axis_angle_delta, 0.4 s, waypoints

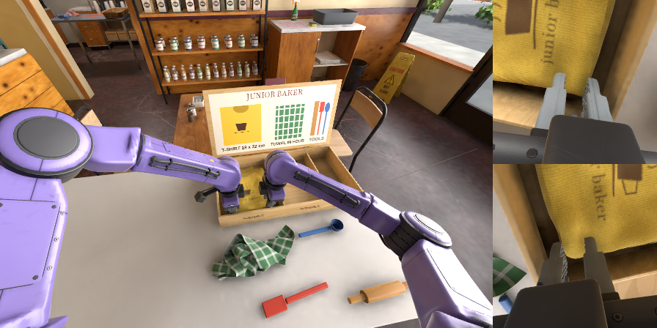R 521 -82 62, 12 6 -99, 98 18 13, 22. L 497 51 62, 13 -2 -99, -98 -18 -12, 22. Base. Head 0 46. Camera 131 0 653, 70 0 -72, 0 -100 0

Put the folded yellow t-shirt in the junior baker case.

right position: -3.7 -2.9 13.0; rotation: -0.43 0.90 -0.02 6.4
left position: -4.5 1.5 13.0; rotation: 0.10 0.99 0.02 6.4
base: 0.0 0.0 0.0
